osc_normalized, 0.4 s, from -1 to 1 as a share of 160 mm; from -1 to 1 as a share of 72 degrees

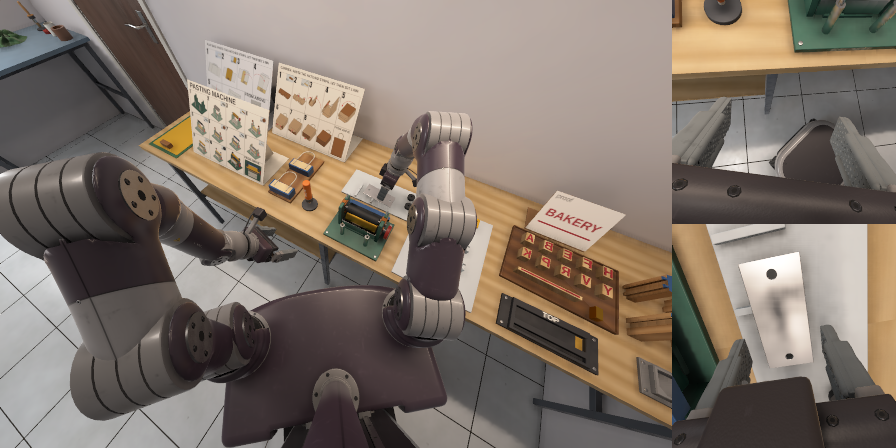R 536 -284 51, 6 10 -99, 78 -63 -2, 68. L 326 110 131, 36 -50 -79, -80 -60 1, 94. Base. Camera 9 -10 748, 50 -7 -86, -15 -99 0

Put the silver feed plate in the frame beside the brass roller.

[0.021, 0.022, -0.142, 0.000, 0.000, 0.000, -0.44, 0.000, 0.000, 0.000, 0.000, 0.000, 0.000, -1.00, 0.000, 0.000, 0.000]
